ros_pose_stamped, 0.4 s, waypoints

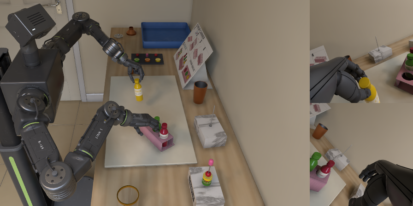R 502 -191 219, 35 3 -94, 92 18 35, 47, tips 12 9 105, 17 69 105, 4 69 105, -11 70 102, -23 72 92. L 473 184 214, 15 -37 -91, -99 -5 -14, 18, tips 13 -22 104, 20 -52 106, 5 -52 105, -8 -36 47, -18 -35 43. Base. Camera 429 -1020 1009, 9 78 -61, 100 -9 3
right_pose: {position: {x: 0.5022, y: -0.1913, z: 0.2191}, orientation: {x: 0.627, y: 0.758, z: 0.128, w: 0.127}}
right_gripper: {position: 0.0474}
right_thumb: {thumb_x: 0.0125, thumb_y: 0.0092, thumb_z: 0.1045}
right_index: {index_x: 0.0174, index_y: 0.0692, index_z: 0.1055}
right_middle: {middle_x: 0.0037, middle_y: 0.0692, middle_z: 0.1051}
right_ring: {ring_x: -0.0105, ring_y: 0.0696, ring_z: 0.1019}
right_little: {little_x: -0.0227, little_y: 0.0718, little_z: 0.0918}
left_pose: {position: {x: 0.4727, y: 0.1844, z: 0.2139}, orientation: {x: 0.701, y: -0.683, z: 0.189, w: 0.083}}
left_gripper: {position: 0.0175}
left_thumb: {thumb_x: 0.0129, thumb_y: -0.0220, thumb_z: 0.1044}
left_index: {index_x: 0.0205, index_y: -0.0524, index_z: 0.1058}
left_middle: {middle_x: 0.0050, middle_y: -0.0519, middle_z: 0.1050}
left_ring: {ring_x: -0.0081, ring_y: -0.0357, ring_z: 0.0473}
left_little: {little_x: -0.0182, little_y: -0.0349, little_z: 0.0431}
base: {forward: 0.0000, left: 0.0000, turn_left: 0.000}

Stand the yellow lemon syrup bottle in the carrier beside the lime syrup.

right_pose: {position: {x: 0.5021, y: -0.1916, z: 0.2192}, orientation: {x: 0.627, y: 0.758, z: 0.128, w: 0.127}}
right_gripper: {position: 0.0473}
right_thumb: {thumb_x: 0.0125, thumb_y: 0.0091, thumb_z: 0.1045}
right_index: {index_x: 0.0173, index_y: 0.0694, index_z: 0.1055}
right_middle: {middle_x: 0.0037, middle_y: 0.0693, middle_z: 0.1050}
right_ring: {ring_x: -0.0105, ring_y: 0.0698, ring_z: 0.1019}
right_little: {little_x: -0.0227, little_y: 0.0720, little_z: 0.0918}
left_pose: {position: {x: 0.4956, y: 0.0690, z: 0.2164}, orientation: {x: 0.671, y: -0.707, z: 0.211, w: 0.069}}
left_gripper: {position: 0.0025}
left_thumb: {thumb_x: 0.0143, thumb_y: -0.0402, thumb_z: 0.0993}
left_index: {index_x: 0.0179, index_y: -0.0413, index_z: 0.1022}
left_middle: {middle_x: 0.0044, middle_y: -0.0452, middle_z: 0.1024}
left_ring: {ring_x: -0.0081, ring_y: -0.0358, ring_z: 0.0470}
left_little: {little_x: -0.0180, little_y: -0.0350, little_z: 0.0432}
base: {forward: 0.0000, left: -0.0001, turn_left: 0.000}
